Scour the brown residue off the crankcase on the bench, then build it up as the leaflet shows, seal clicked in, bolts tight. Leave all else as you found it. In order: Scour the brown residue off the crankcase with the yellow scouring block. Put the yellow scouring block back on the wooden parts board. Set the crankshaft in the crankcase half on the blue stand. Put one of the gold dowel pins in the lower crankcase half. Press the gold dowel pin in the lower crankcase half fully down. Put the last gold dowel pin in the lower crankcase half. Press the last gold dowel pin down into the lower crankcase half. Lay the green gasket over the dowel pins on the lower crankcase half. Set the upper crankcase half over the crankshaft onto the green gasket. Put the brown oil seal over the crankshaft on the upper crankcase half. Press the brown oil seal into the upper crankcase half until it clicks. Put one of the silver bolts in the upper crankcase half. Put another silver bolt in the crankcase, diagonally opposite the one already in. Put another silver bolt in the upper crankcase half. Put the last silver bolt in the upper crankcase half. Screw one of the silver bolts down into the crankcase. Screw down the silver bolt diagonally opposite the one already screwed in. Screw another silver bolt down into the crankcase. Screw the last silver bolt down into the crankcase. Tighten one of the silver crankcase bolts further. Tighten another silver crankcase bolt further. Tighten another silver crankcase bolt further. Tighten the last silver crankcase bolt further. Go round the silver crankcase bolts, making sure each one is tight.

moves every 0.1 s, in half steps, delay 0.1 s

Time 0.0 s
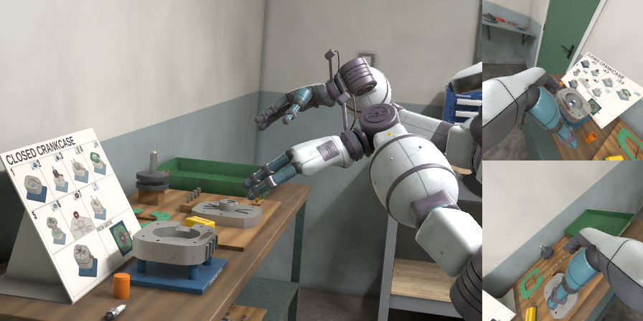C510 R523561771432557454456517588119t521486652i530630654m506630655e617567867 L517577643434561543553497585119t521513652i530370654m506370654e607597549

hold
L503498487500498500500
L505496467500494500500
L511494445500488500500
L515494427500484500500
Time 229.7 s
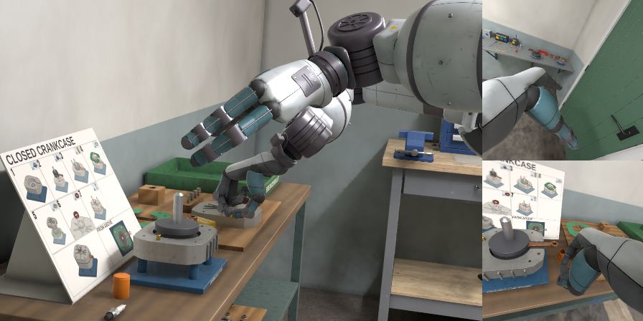C510 R499605669477595478423496564000t524547633i528568635m509556578e572531768 L490535503422561513514497599119t521514652i530370654m506370654e626505454

R501490502478504522500e538524527
R501490502478504522500e537524525
R501490502478506522500
R500492500478504522500
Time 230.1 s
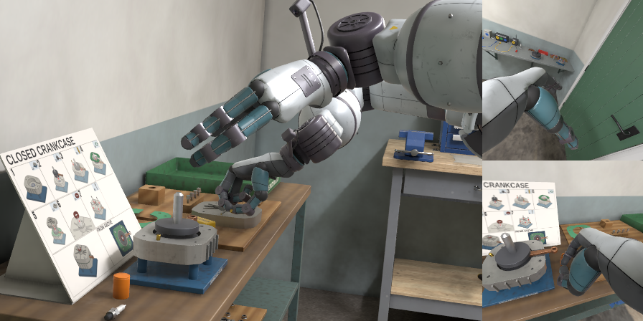C510 R499602669463586465426495567000t524546633i528568635m509556578e580536773 L490535503422561513514497599119t521514652i530370654m506370654e626505454

R499492498478504522500
R499496498479504521500
R499496498479506521500
R497496499478506522500e524532510
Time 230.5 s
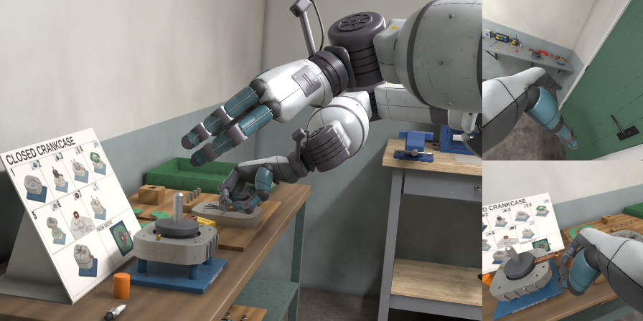C510 R498600668450574455429494570000t524546633i528568635m509556578e586543777 L490535503422561513514497599119t521514652i530370654m506370654e626505454

R496496497478504522500
R495498496479504523500e527554508
R494500494479504523500e529574502
R494500494478504522500e530582497
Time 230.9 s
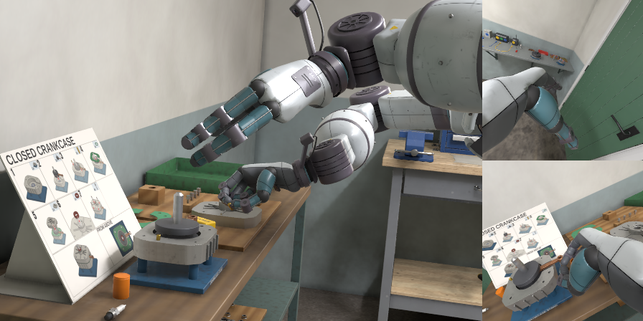C510 R497599667438558447432494573000t524546633i528568635m509556578e591551779 L490535503422561513514497599119t521514652i530370654m506370654e626505454

R492500493478504522500e532584496
R489502492478506522500e526586490
R487506489478506522500e523586485
R484508488479506523500e522588478
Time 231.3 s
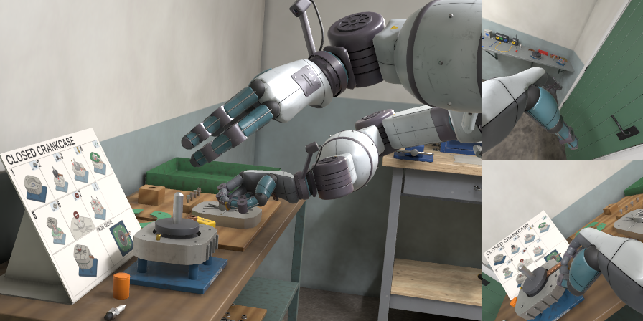C510 R495598665429540442435496576000t524546633i528568635m509556578e597567778 L490535503422561513514497599119t521514652i530370654m506370654e626505454

R484508488479506523500e523588476
R486508487478504522500e526590472
R486506487478504522500e527592467
R484506488478506522500t501502500i501495497e532600459
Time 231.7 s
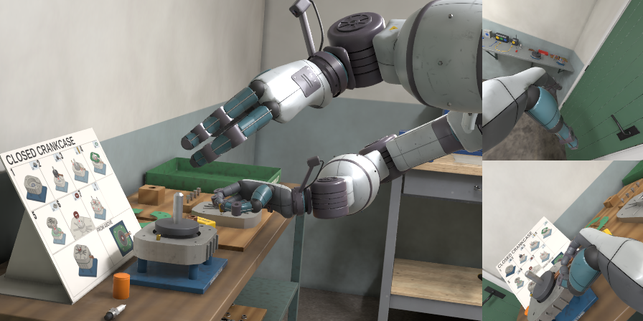C510 R491598662423521439438498578000t524546633i528568635m509556578e601584773 L490535503422561513514497599119t521514652i530370654m506370654e626505454

R486506487481506520500e539606451
R489506492484504516500e545602450
R493504495489504513500e542584456
R495504498491504509500e531562465
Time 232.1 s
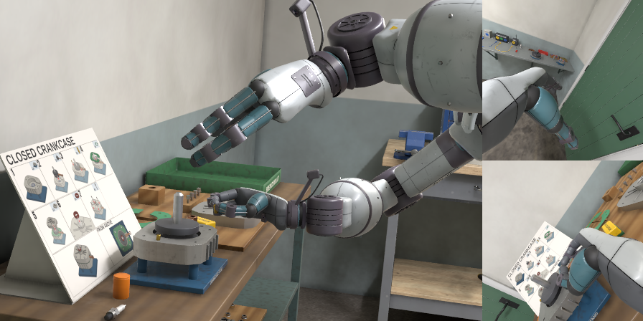C510 R489599661420504440440500580000t525546633i528568635m509556578e609603765 L490535503422561513514497599119t521514652i530370654m506370654e626505454

hold
hold
R497500499
hold
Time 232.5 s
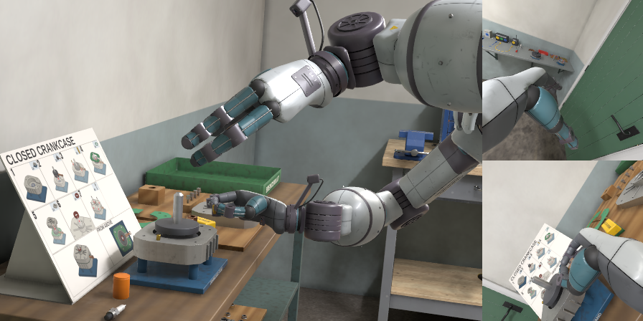C510 R488599660419500441441500581000t525546633i528568635m509556578e612611761 L490535503422561513514497599119t521514652i530370654m506370654e626505454

hold
R497502499e507510492 L504506516504502495500
R495502496e510520485 L508514535510506490500
R493504495e509524483 L512522555518510483500
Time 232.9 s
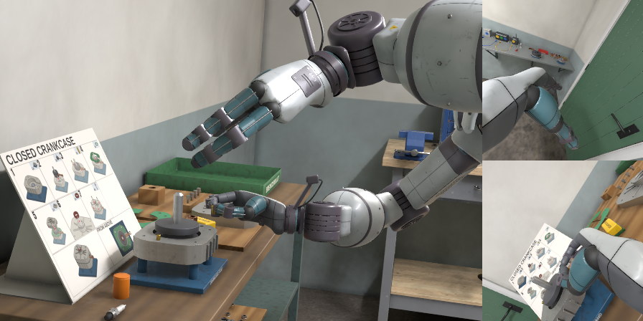C510 R488599660419500441441500581000t525546633i528568635m509556578e613612760 L491536505423562515514495599119t521514652i530370654m506370654e626506454

R493502495e506522483 L514528566521512479500
R493504495e508522482 L517530575523514476500
R493502495e508522482 L518534582525514475500
R493504495e508522482 L517536584527514474500
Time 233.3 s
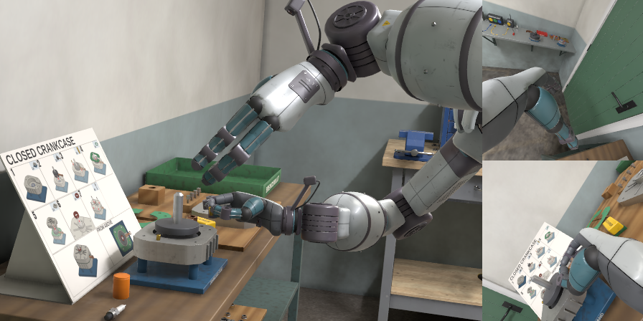C510 R486600659419500441441500581000t525546633i528568635m509556578e614616756 L494542520434569530520478595119t521514652i530370654m506370654e620509453

R491502496e507522480 L517536584528516473500
R491502496e507520480 L517536584528516473500
R493504495e507522480 L517536584528516473500
R493504495e507522480 L518538586526516472500
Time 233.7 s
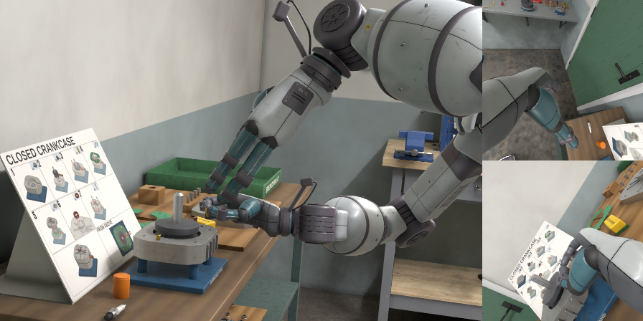C510 R484600658419500441441500581000t525546633i528568635m509556578e616620752 L499550538451572550523456587119t521514652i530370654m506370654e610517453

R493504495e507522480 L517540584526516472500
R493502495e507520480 L517542584527516474500
R493504495e507520480 L517546584528516473500
L518548586528516473500
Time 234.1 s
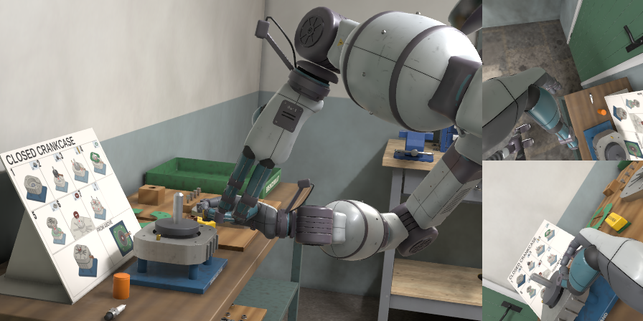C510 R483601657419500441441500581000t525546633i528568635m509556578e617625748 L503558556470568567522437574119t521514652i530370654m506370654e597526454

L517550589527514474500
R500500500 L518554591523514476500
L520560594522512478500
L521564596522512481500
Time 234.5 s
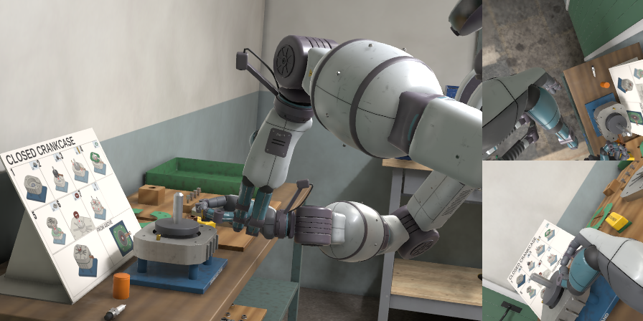C510 R482601657419500441441500581000t525546633i528568635m509556578e617626747 L508568575489559580516421560119t521514652i530370654m506370654e585536457

L523564595520510482500
L522566593520510482500
L521568591519510480500e446568535
L521570591519510480500
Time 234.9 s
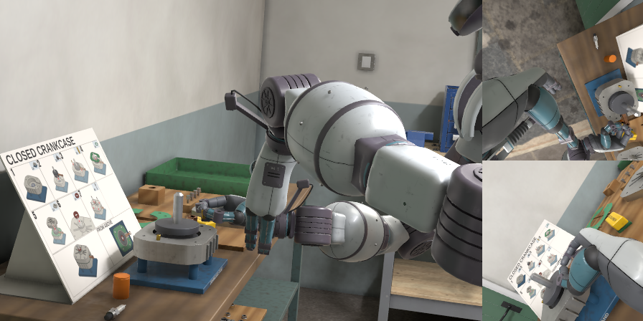C510 R483601657419500441441500581000t525546633i528568635m509556578e617626746 L513581594502547588509412547119t521514652i530370654m506370654e572550463

L521568591518510483500
L521570591518510483500
L521570591518510483500
L521570591518510483500
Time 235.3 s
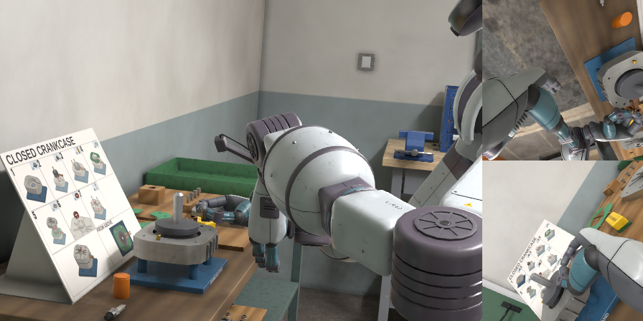C510 R482601657419500441441500581000t525546633i528568635m509556578e617626746 L517594613514534593500406535119t521514652i530370654m506370654e562566471

L521568587518508483500
L518560577516508484500
L515548565512506489500
L510536547509504491500
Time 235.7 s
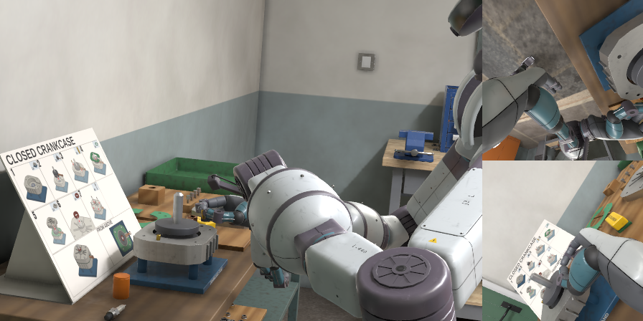C510 R482601657419500441441500581000t525546633i528568635m509556578e617626746 L522607630524521595491403523119t521514652i530370654m506370654e556583483

L510526534506502494500
L504514516
L501504506502500499500
hold
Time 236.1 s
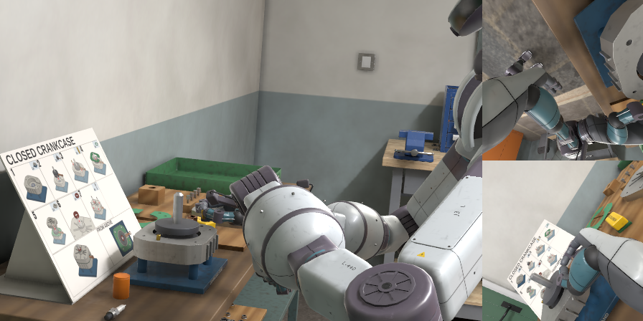C510 R482601657419500441441500581000t525546633i528568635m509556578e617626747 L523611636526516595488403520119t521514652i530370654m506370654e554590488

L500500500
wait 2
R499504498e509512488
R497506499e516518480
R497506499e518520479
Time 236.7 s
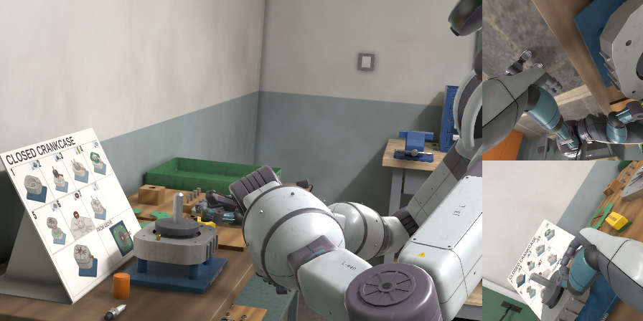C510 R482602656419500441441500581000t525546633i528568635m509556578e618627746 L523611636526516595487403520119t521514652i530370654m506370654e554590488

R498504501501500502500e515518482
R498506501e515520482
R497506499e514520481
R497504499498500501500e515518478
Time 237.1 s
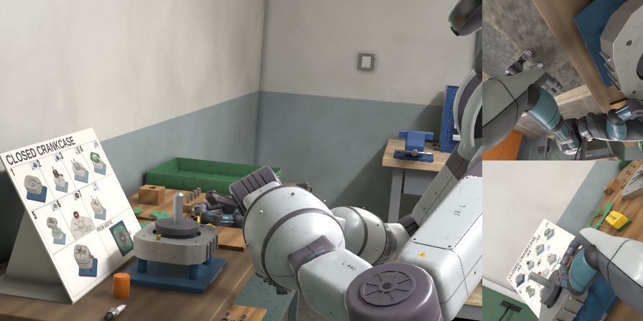C510 R482603656420500441441499580000t525546633i528568635m509556578e621631742 L523611636526516595487403520119t521514652i530370654m506370654e555590488

R500504500e514514483
Re507508492
hold
hold
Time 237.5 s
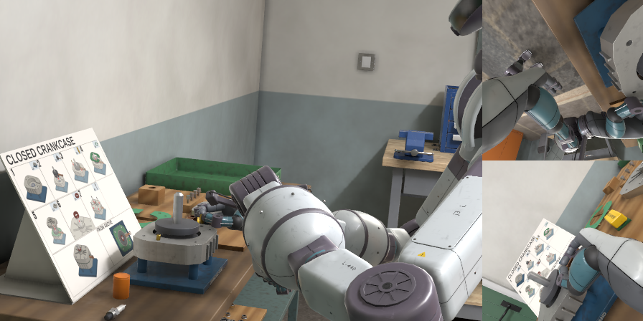C510 R482604656420499440440500580000t525546633i528568635m509556578e623633739 L523611636526516595487403520119t521514652i530370654m506370654e555590488

hold
R499498498498500501500e507510487
R499498498495500503500e515520473
R501500497491500505500e523528462
R500500500488502507500e528532455
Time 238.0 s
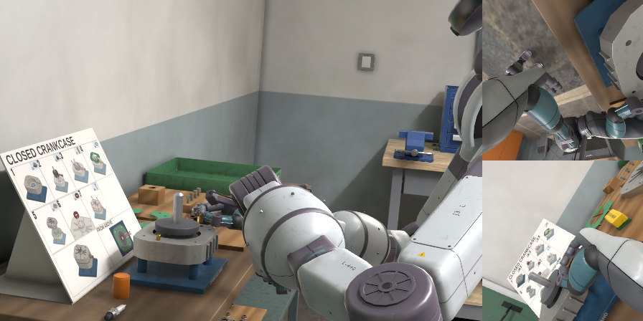C510 R482603656420498440440501580000t525546633i528568635m509556578e624635736 L523611636526516595487403520119t521514652i530370654m506370654e555590488

R500500500484502509500e530536447
R500500500484500509500e533536440
R500502500484500509500
R501500502484500509500e533534436
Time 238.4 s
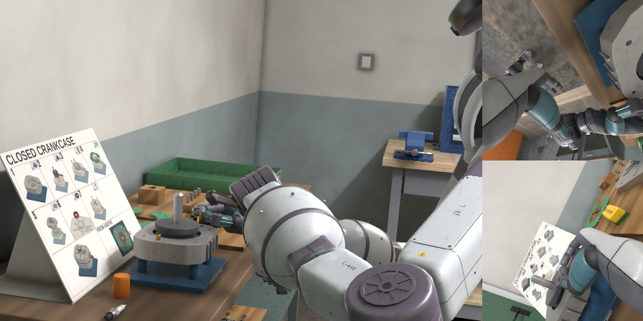C510 R482603656420488441440505580000t525546634i528568635m509556578e630642727 L523611636526516595487403520119t521514652i530370654m506370654e555590488

R501502502486502508500
R501504502490502506500e525524447
Re514512467
hold
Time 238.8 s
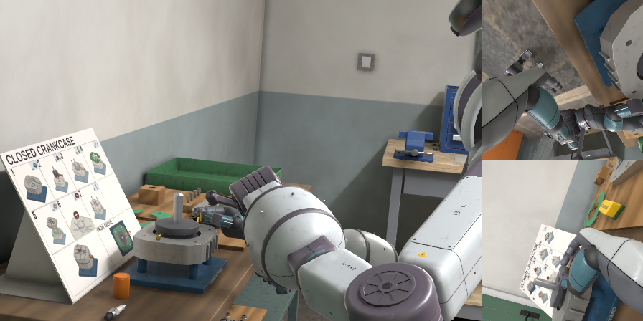C510 R482602656421479443440509580000t525546634i528568635m509556578e635647715 L523611636526516595487403520119t521514652i530370654m506370654e555590488

hold
hold
Re503504494
R502502499e507508484
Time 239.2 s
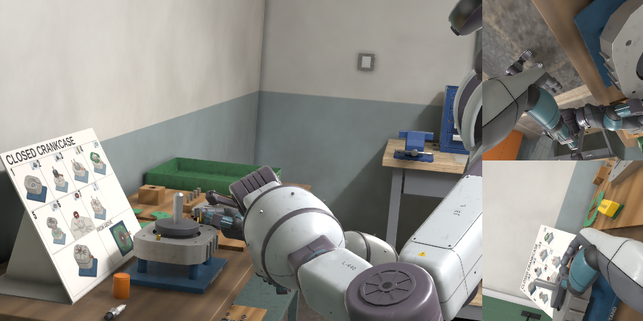C510 R482603657421478443440510580000t525546634i528568635m509556578e636648714 L523611636526516595487403520119t521514652i530370654m506370654e555590488

Re512510477
R500504500e512510473
Re510508474
R500506500e511508475
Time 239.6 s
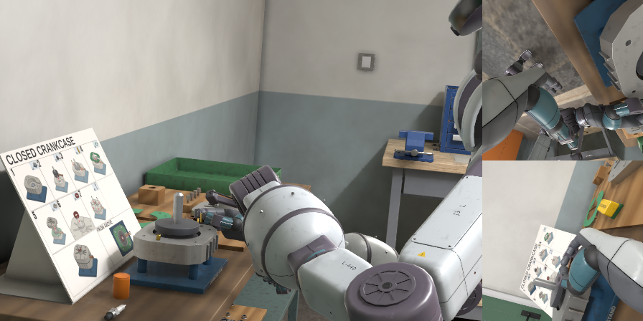C510 R482603656421478443440510580000t525546634i528568635m509556578e638650710 L523611636526516595487403520119t521514652i530370654m506370654e554590488

R500504500e510508474
R500506500e512508473
R500504500e509506479
R500500500e499500503
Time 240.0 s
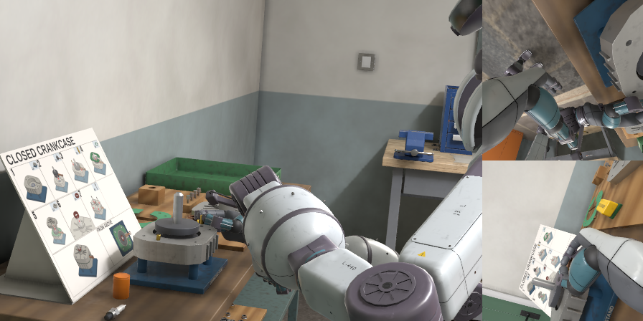C510 R482604656421478443440510580000t525546634i528567635m509556578e640651705 L523611636526516595487403520119t521514652i530370654m506370654e555590488

Re495498512
hold
hold
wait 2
Re502502492
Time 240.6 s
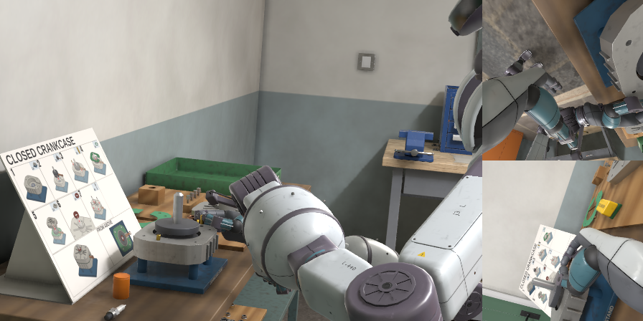C510 R482604656421478443441510580000t525546634i528567635m509556578e640651705 L523611636526516595487403520119t521514652i530370654m506370654e555590488

R499500498e506504483
R499502498499498498500e507506476
R499502498
hold
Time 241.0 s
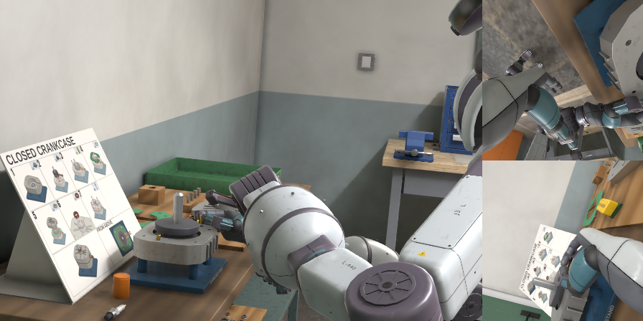C510 R482604656421478443440510579000t525546634i528567635m509556578e641652702 L523611636526516595487403520119t521514652i530370654m506370654e555590488

hold
hold
hold
R500502500e506504478
R500504500e510506469
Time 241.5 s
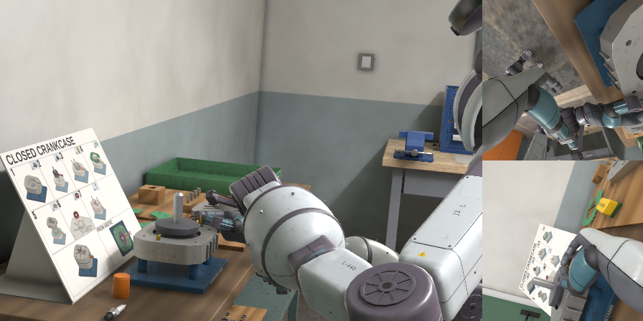C510 R482604656421478443440511579000t525546634i528567635m509556578e641652701 L523611636526516595487403520119t521514652i530370654m506370654e555590488

R499504498498500501500e509506470
R500502500e505504481
R500502500
R500502500
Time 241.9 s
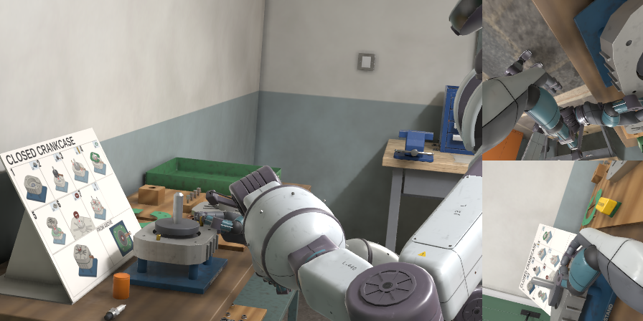C510 R482605656421478443440511579000t525546634i528567635m509556578e643653696 L523611636526516595487403520119t521514652i530370654m506370654e555590488

hold
hold
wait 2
R500502500
hold
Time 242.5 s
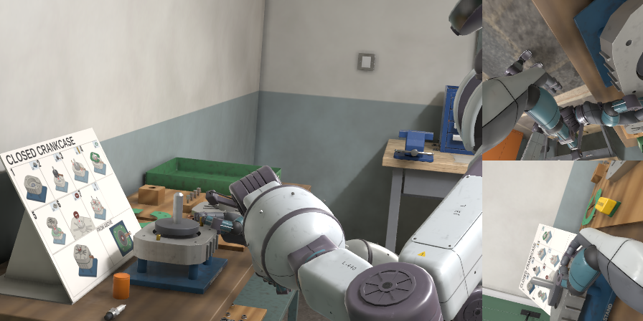C510 R482605656421478443440511579000t525546634i528567635m509556578e643653696 L523611636526516595487403520119t521514652i530370654m506370654e555590488

R500504500
hold
R500504500
R500504500
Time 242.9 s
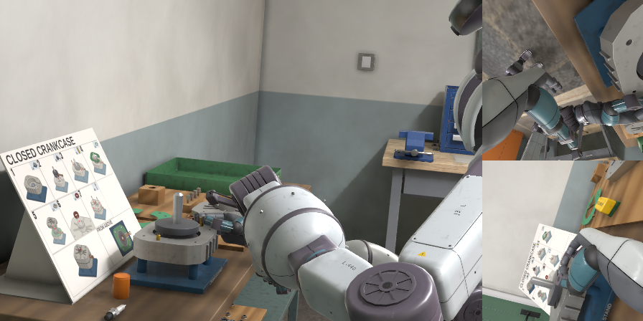C510 R482605656421478443440511579000t526546634i528567635m509556578e643653695 L523611636526516595487403520119t521514652i530370654m506370654e555590488

R500500500
hold
hold
hold
hold
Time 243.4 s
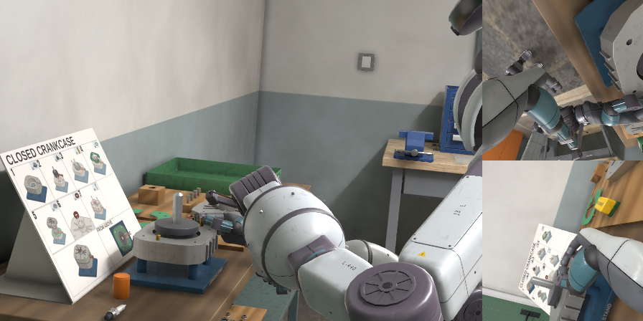C510 R482605656421478443440511579000t526546634i528567635m509556578e643653695 L523611636526516595487403520119t521514652i530370654m506370654e555590488

Rt498503498i500497498
hold
Rt499501499i500499499
R501500502503502501500t501500500i501500500
Rt500499500i500501500
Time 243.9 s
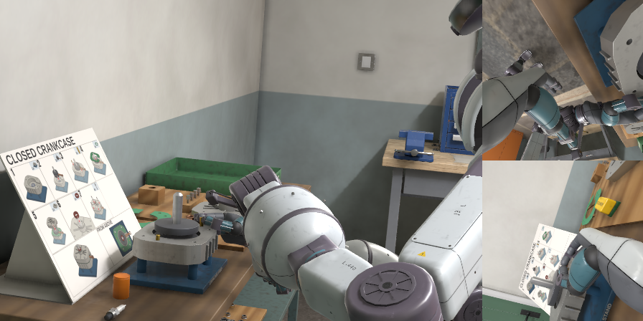C510 R482605656421478443440511579000t525546634i528568635m509556578e643653695 L523611636526516595487403520119t521514652i530370654m506370654e555590488

Rt500499500i500501500
Rt500498500i500502500
Rt500497500i500502500
Rt500494500i500506500m500499502
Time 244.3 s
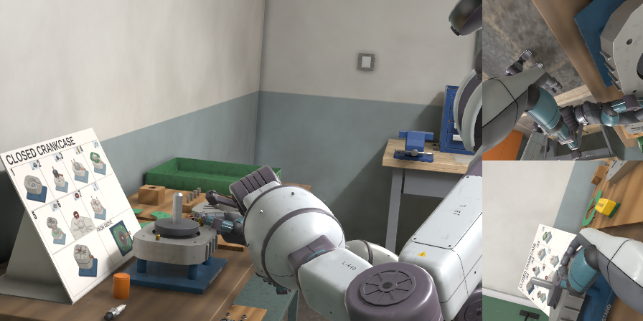C510 R482605656420478443441510580000t526545634i528569635m509556578e643653695 L523611636526516595487403520119t521514652i530370654m506370654e555590488

Rt499495500i499505500m500499507
Rt499498500i499505501
Rt499501500i499503501m500500507
Ri499503500m500500507
